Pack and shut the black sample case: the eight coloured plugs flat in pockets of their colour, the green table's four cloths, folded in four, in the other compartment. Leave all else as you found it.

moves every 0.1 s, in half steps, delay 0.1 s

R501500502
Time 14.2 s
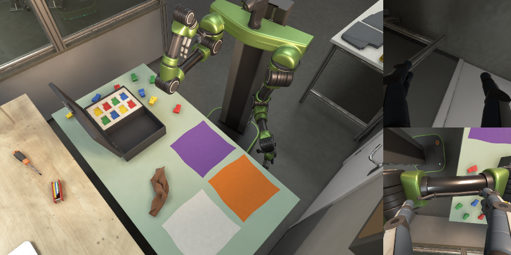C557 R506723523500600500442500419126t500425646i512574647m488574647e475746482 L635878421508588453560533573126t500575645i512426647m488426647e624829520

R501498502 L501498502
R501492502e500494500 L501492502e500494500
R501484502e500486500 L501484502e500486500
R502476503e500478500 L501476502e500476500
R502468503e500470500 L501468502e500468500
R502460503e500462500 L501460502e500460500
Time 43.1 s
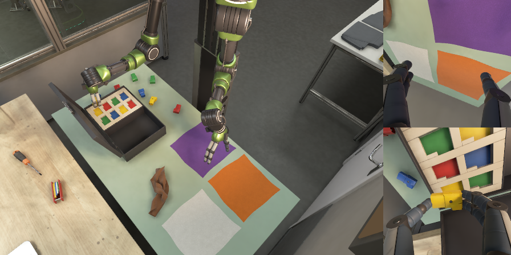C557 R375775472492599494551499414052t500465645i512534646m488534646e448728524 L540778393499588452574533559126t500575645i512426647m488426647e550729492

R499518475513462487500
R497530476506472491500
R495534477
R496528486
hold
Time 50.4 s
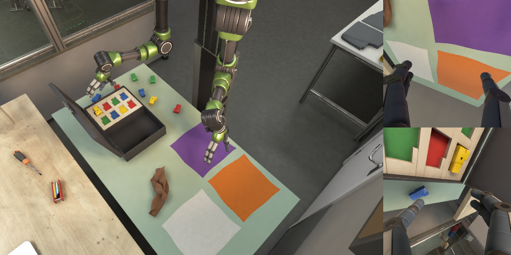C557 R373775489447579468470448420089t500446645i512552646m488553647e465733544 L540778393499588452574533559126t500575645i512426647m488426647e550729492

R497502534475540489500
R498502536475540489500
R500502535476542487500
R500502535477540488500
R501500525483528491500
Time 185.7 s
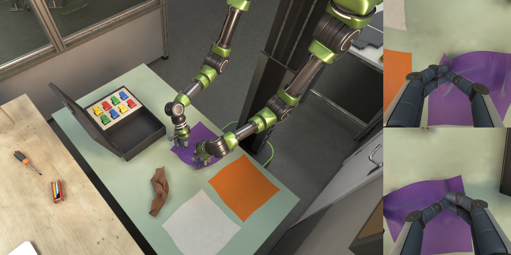C557 R494797417491599491433500574000t500496642i512505644m488505644e540727502 L520797392490599491432500574000t500504642i512494645m488495644e610728430

R531464532484500517500i500499502m500499502 L528462523484500517500
R534468533484500517500i500499500m500500501 L530466526484500517500
R535472535484500517500t500505498i500495498m500496498 L532470530484500517500t500496499i500503499m500503499
R527480526489500513500t500509495i500492496m500493496 L525480522489500513500
Rt500509496m500493497 L515490514494500509500t500502503i500500502m500500502
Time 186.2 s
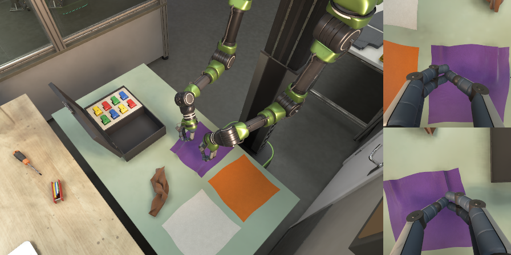C557 R501789423479596480433500574000t500496644i512504646m488505646e553733518 L526789397478595480432500574000t500503642i512495644m488495644e625733441

Rt500501500i500498499m500499500 L505496504t500502503i500501502m500501502
Ri500499500 Lt500504502i500498501m500498501
Lt500496499i500503499m500503499
Lt500491496i500507497m500507497
Lt500490495i500508497m500508497
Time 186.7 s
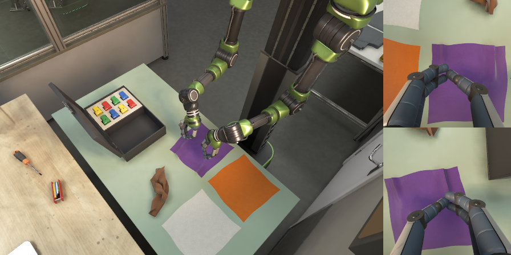C557 R502788424476595479433500574000t500496645i512504646m488505646e554733519 L527788398475594478432500574000t500505645i512495646m488495646e627733442

Lt500497499i500503499m500503499
R506498506 L500498500t500499500i500501500m500501500
R509498511502500499500 L498498497502500499500t500499500
R516500518502500496500t500492502i500507501m500508502 L493498492502500496500t500508502i500492502m500492502
R523500526504498495500t500473503i500526502m500527502 L491500489504498495500t500526503i500473503m500473503
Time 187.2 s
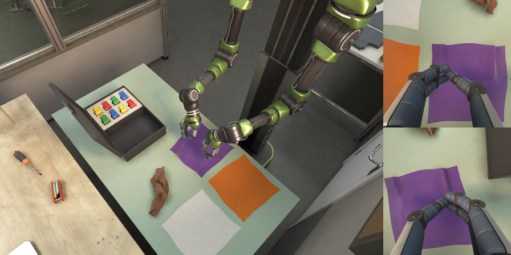C557 R502788425476595479433500574000t500496645i512504647m488505646e554733520 L527788398476594478432500574000t500504645i512495646m488495646e626733442

R529500532506498494500t500461502i500541501m500540501 L488498488506498494500t500538501i500460500m500460500
R530500534506498494500t500467499i500534499 L488500488506498494500t500533499i500467499m500467499
R531500532506500494500t500478498i500522498m500521498 L488500491506500494500t500523498i500478498m500478498
R532500530506498494500 L488500491506500494500
R532502530508498493500 L486502492508498493500
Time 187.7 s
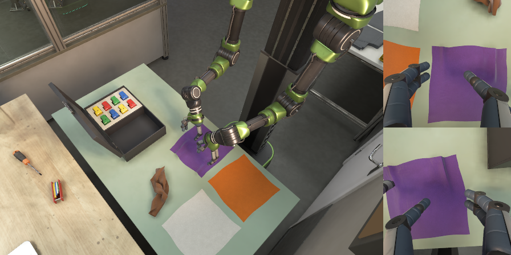C557 R507788431480596482432500573071t500456646i512544647m488544648e557733524 L524788396479596481432500573071t500544646i512456648m488456648e622732438

R534502529508498493500 L486502492508498493500
R534502529508498493500m500501500 L485502495508498493500
R535504528508498493500 L484502496508498493500
R536504525506498491500 L483504499506498491500
R538504521508498490500 L482506501508500490500
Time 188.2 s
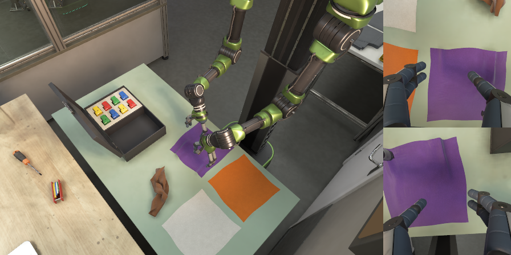C557 R514789436485598486431499572080t500451646i512547647m488548647e560733527 L521789394484598486431499572080t500549646i512452647m488452647e616731435

R539506518508498490500 L480508502510500489500
R540508516510498489500 L480508505510498489500
R540512508510498489500 L479512508510498489500
R540514504509498492500 L479514512509498492500
R538518498508498493500 L480518517508498493500
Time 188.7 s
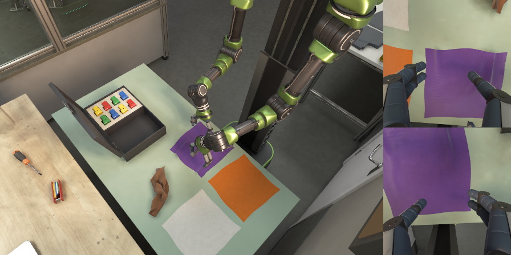C557 R522791440492599492430500571080t500451646i512547647m488548647e561733529 L517791395492599492430500572080t500549646i512452647m488452647e608728431

R537520496506500494500 L479520520506498494500
R536522494504500495500 L477522521504498495500
R535524493504500495500 L476524522504498495500
R533524489504498495500 L477524523
R532526488504498495500 L477524523503500498500
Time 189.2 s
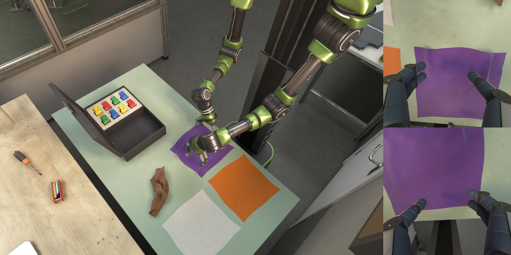C557 R529795439496600497430499571080t500451646i512547647m488548647e561733529 L513795398497600496429500571080t500549646i512452647m488452647e602726429

R531526486 L479526524505500497500
R531526486502500496500 L479524524
R527522486502500496500 L483522522502500496500
R522518489 L488516519502500496500
L494510513
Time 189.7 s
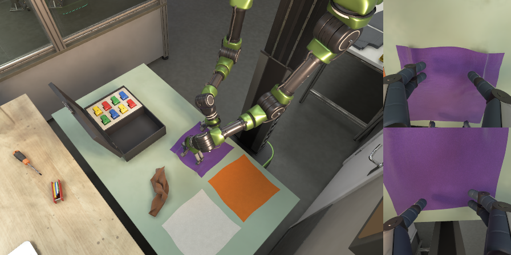C557 R535800436499600499429500570080t500451646i512547647m488548647e560733527 L508801403499600499429500571080t500549646i512452647m488452647e597723428

R508504498 L498504508
hold
hold
hold
R501510502 L502508499
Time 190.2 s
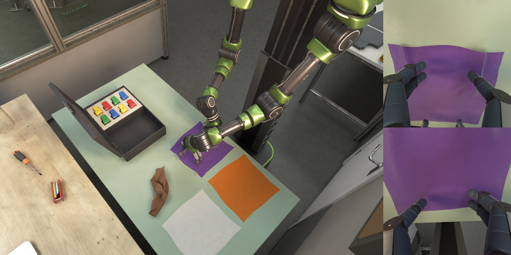C557 R537802435499600500429500570080t500451646i512547647m488548647e560733526 L507802405500600500429500571080t500549646i512452647m488452647e595722428

R501518502 L502516499
R501522502 L503522501
R501520502 L501520502
R502516499 L501516502
R503512501 L501510502
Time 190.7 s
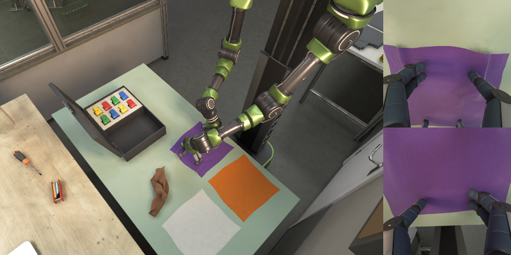C557 R537805435500600500429500570080t500451646i512547647m488548647e559733525 L507805405500600500429500570080t500549646i512452647m488452647e594722427

L503506501
hold
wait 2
Rt500501500i500499500m500498500 Lt500499500i500501500m500501500
Rt500506500i500495500m500495500 Lt500494500i500504500m500504500
Rt500511499i500492500m500491500 Lt500489500i500508500m500508500
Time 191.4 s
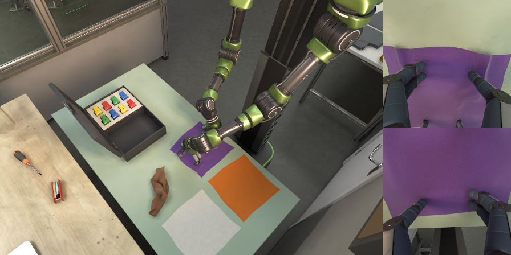C557 R537806435499600500429500570078t500452646i512547647m488547646e559733525 L507806405500600500429501571079t500548646i512452647m488452647e593721427

Rt500512499i500490500m500490500 Lt500488500i500509500m500509500
Rt500512499i500490500m500489500 Lt500488499i500510500m500510500
Ri500491499m500491499 Lt500491498i500509499m500509499
Rm500493500 Lt500494499i500507499m500507499
Rt500499500i500498500m500498500 Lt500499500i500503500m500503500
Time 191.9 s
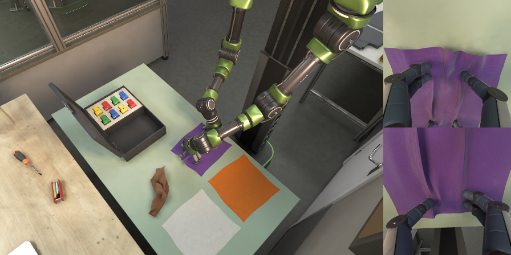C557 R537806435499600500429500570052t500466645i512535646m488535646e559733525 L507806404500600500429501571053t500534644i512463646m488463646e593721427

Rt500495501i500504501m500503501 Lt500506501i500498501m500498501
Rt500492501i500506501m500506501 Lt500509501i500495501m500495501
Rt500493501i500506501m500507501 Li500494501m500494501
Rt500494500i500506500m500506500 Li500494500m500494500
Rt500496500m500505500 Li500495500m500495500
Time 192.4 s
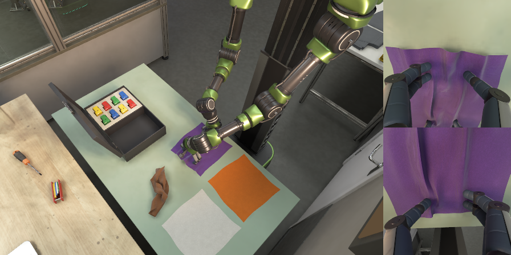C557 R537806435499600500429500570062t500460645i512539647m488539646e559733525 L507806405500600500429501571062t500541645i512462647m488462646e593721427

Rt500497500i500504500m500504500 Li500496500m500496500
Rt500499500i500501500m500501500 Li500499500m500499500
Rt500505500i500496500m500496500 Lt500495500i500504500m500504500
Rt500510499i500492500m500492500 Lt500491499i500508500m500508500
Rt500513498i500490499m500490499 Lt500488498i500510499m500510499
Rt500512498i500490499m500490499 Lt500489498i500510499m500510499
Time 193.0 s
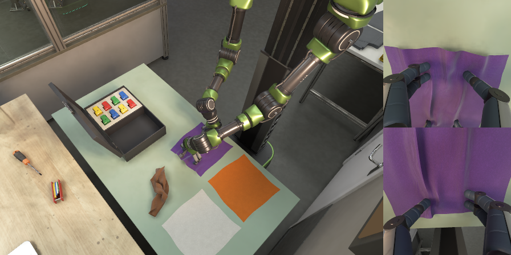C557 R537806435499600500429500570061t500461645i512539646m488539646e559733525 L507806405500600500429501571059t500538645i512461646m488461646e593721427

R501502502t500509499i500491499m500491499 Lt500492499i500508499m500508499
Rt500505500m500493500 Lt500496500i500505500m500505500
Rt500502501 Lt500500501i500502501m500502501
Ri500498501m500498501 Lt500505501i500498501m500498501
Lt500507501i500496501m500496501
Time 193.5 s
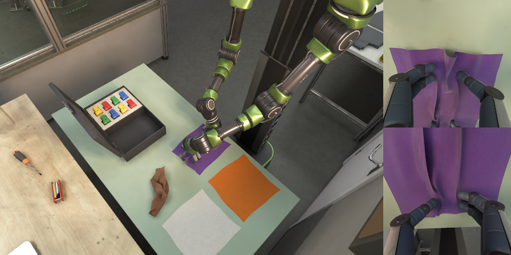C557 R537806435499600500429500570037t500474644i512528645m488527645e559733525 L507806404500600500429501571038t500527644i512472645m488472645e593721427

Rt500499501 Lt500506501i500495501m500495501
Li500495501m500495501
Lt500500501i500499501m500498501
Rt500498501i500500501m500501501 Lt500496500i500503500m500503500
Rt500496501i500502501m500503501 Lt500491498i500507499m500507499
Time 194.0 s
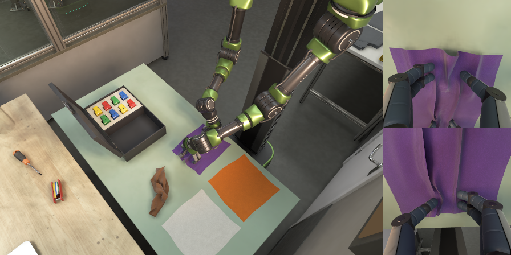C557 R537806435499600500429500570036t500473645i512527646m488526646e559733525 L507806405500600500429500571048t500533645i512468646m488468646e593721427

Rt500495501i500504501m500504501 Lt500489498i500509499m500509499
Ri500504500m500504500
Rt500496500i500504500m500504500 Lt500497500
Rm500504500
Rt500497500i500503500 Lt500501501i500501501m500501501
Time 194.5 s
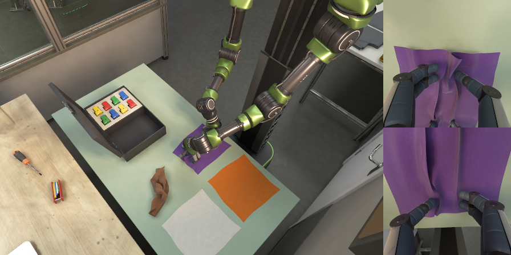C557 R537806435500600499429500570044t500469645i512530646m488530646e559733525 L507806404500600500429501571028t500523644i512477645m488477645e593721427

Rt500499500i500501500m500502500 Li500500501m500500501
Rt500504500i500497500m500497500 Lt500502501i500499501m500499501
Rt500509498i500493499m500493499 Lt500504501i500496501m500496501
Rt500512498i500491499m500491499 Lt500505501i500495501m500495501
Rt500510498i500492499m500492499 Lt500505501i500494501m500495501
Rt500505499 Lt500505501m500495501
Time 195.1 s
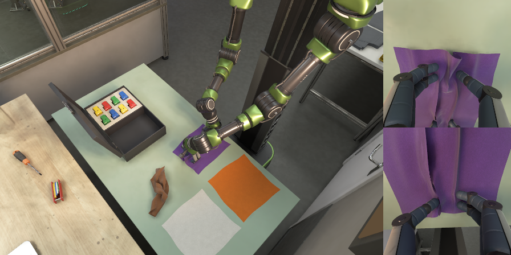C557 R537806435499600500429500570030t500478644i512524646m488524645e559733525 L507806405500600500429500571034t500526645i512475646m488475646e593721427

Rt500502500i500497500m500497500 Lt500501501i500498501m500498501
Rt500499501i500500501m500500501 Li500499500m500499500
Rt500495502i500503501m500503501 Lt500496499i500503500m500503500
Rt500493502i500505501m500504501 Lt500492498i500506499m500506499
Ri500505501m500504501 Lt500492498i500506499m500506499
Rt500494501i500504501m500504501
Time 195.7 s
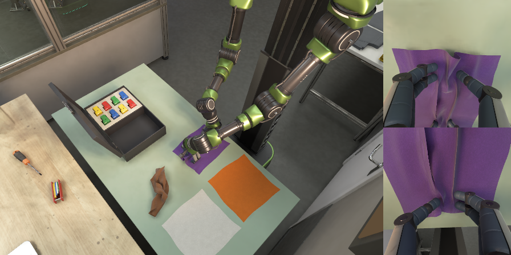C557 R537806435499600500429500570028t500477644i512523646m488523646e559733525 L507806404500600500429500571032t500525645i512475646m488476646e593721427

Rt500497501i500502501m500502501 Lt500497500i500504500m500504500
Rt500503500i500497500m500498500 Lt500498500
Rt500509498i500494499m500494499 Lm500502500
Rt500511497i500492498m500492498
Rt500509497i500493498m500493498 Lt500499500i500501500m500501500
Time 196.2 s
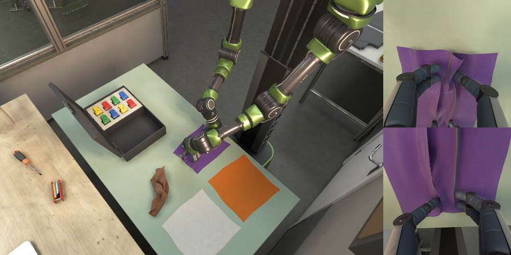C557 R537806435499600500429500570028t500477645i512523646m488523646e559733525 L507806404500600500429500571021t500519644i512481645m488481645e593721427

Rt500507498i500494499m500494499 Lt500498500i500502500m500502500
Lt500497500i500503500m500503500
Rt500503500i500496500m500497500 Lt500493498i500506499m500506499
Rt500503500i500497500m500497500 Lt500493498i500506499m500506499
Ri500497500m500497500 Lt500494498m500505499
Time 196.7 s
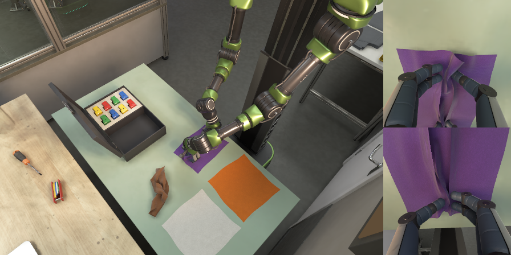C557 R537806435499600500429500570010t500488642i512514644m488514644e559733525 L507806404500600500429500571014t500515644i512485645m488484645e593721427

Rt500501501 Lt500499500i500502500m500502500
Rt500499502i500500501m500500501 Lt500501502i500500501m500500501
Rt500498502m500501501 Lt500503502i500499501m500499501
Ri500501501 Li500498501m500498501
Rt500498501m500501501 Lt500502501
Rt500498501 Li500498501
Ri500501501m500501501 Lt500502501m500498501
Rt500501500i500499500m500499500 Lt500499500i500501500m500501500
Rt500502500i500498500m500498500
Lt500498499m500502500
Rt500502500i500498500m500498500 Li500501500
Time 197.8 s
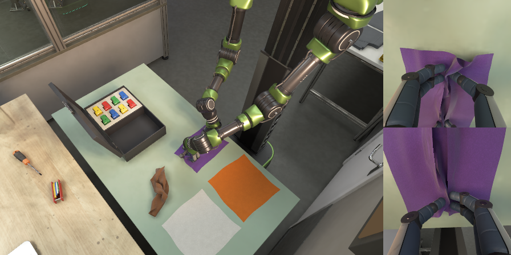C557 R537806435499600500429500570006t500489644i512512646m488512645e559733525 L507806405500600500429500571007t500512644i512488645m488488645e593721427

Rm500498500 Li500501500
Rt500502500i500498500 Lt500499500
Rm500498500
Ri500498500
Rt500502500m500498500 Lt500499500i500501500m500501500
Ri500497499
hold
Rt500502499m500498499 Lt500499500
Ri500497499
R501500502 L501498502
R501494502 L501492502i500501500
R501486502 L503484501m500501500
R502472499 L503470501t500499500
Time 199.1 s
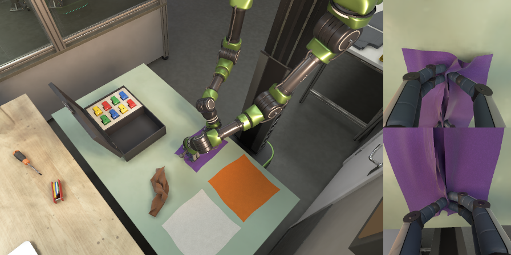C557 R537806435499600500429500570000t500492644i512509646m488508645e559733525 L507806405500600500429500571003t500510643i512490645m488490645e593721427

R504462500m500499500 L504462500
R504456500 L504454500i500501500
R506454499 L503454498t500499500m500501500
R505454497 L505454497
R506454494 L507454496i500501500
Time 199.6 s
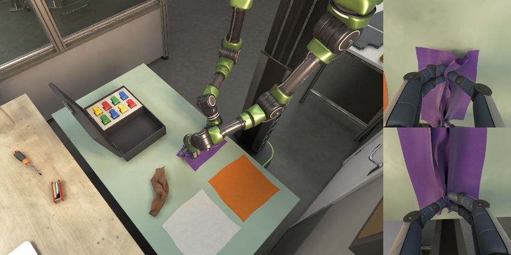C557 R537798435499600500429500570000t500492644i512508645m488508645e560733526 L508798404500600500429500571001t500509644i512491645m488491645e596723428

R508454493 L509454495t500499500m500501500
R509454492 L509454492
R511456491 L511456491i500501500
R513458490 L513456490m500502500
R515458486 L516458488t500498500
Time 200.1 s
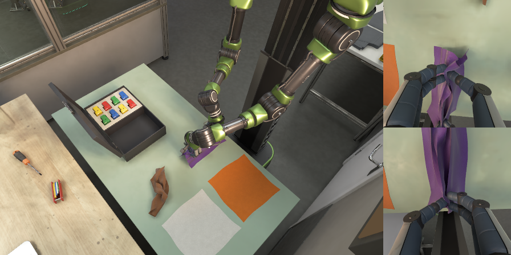C557 R539789433499600500429500570000t500492644i512508645m488508645e560733526 L509789403500600500429500570000t500509644i512491645m488491645e598724429

R517458485 L517458485i500501500
R517460482 L517460482i500502500
R518460484 L517460482t500497499
R519462481 L519462481m500502500
R519464481 L518464484i500503499m500503499
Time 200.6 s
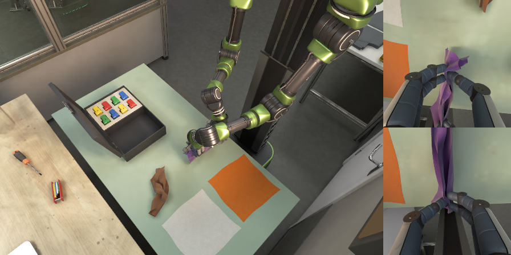C557 R542781430499600500429500570000t500492644i512508645m488508645e559733523 L512781399500600500429500570000t500508644i512491646m488492646e600725428

R517470485 L517468485
R514476489 L514476489
L509484492
R505492497
hold
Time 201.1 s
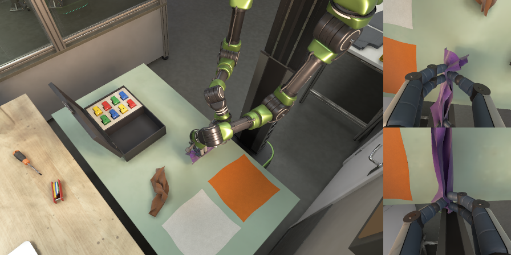C557 R544776427499600500429500570000t500492644i512508645m488508645e559733521 L515776396500600500429500571000t500509644i512492646m488492646e602725427

L501498502
hold
hold
hold
hold
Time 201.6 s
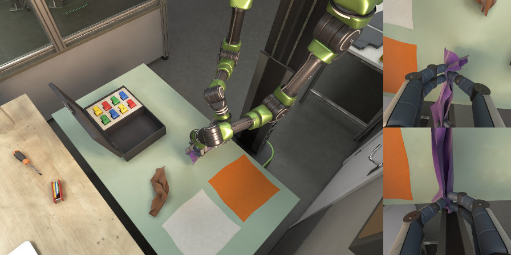C557 R545776427500600500429500570000t500492644i512508645m488508645e558733521 L515776396500600500429500571000t500509644i512492646m488492646e602725427

hold
hold
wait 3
R501506502499500498500 L501506502
R501514502498500497500 L501514502497500499500
R499526503497500495500 L500524504496500498500
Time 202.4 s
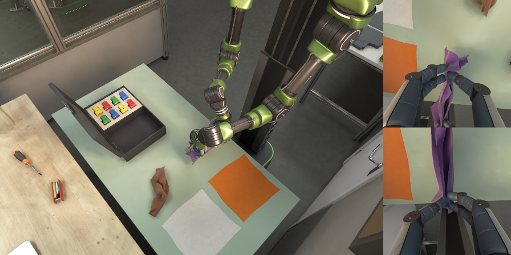C557 R545776427500600500429500570000t500492644i512508645m488508645e558733521 L515776396500600500429500571000t500509644i512492646m488492646e602725427

R497534507494500494500 L499534505494500494500
R495538508491500494500 L496538509490500492500
R493540511489500490500 L492540510488500491500
R490540515487500489500 L489538513487500489500
R485538518486500488500 L485536518487500489500
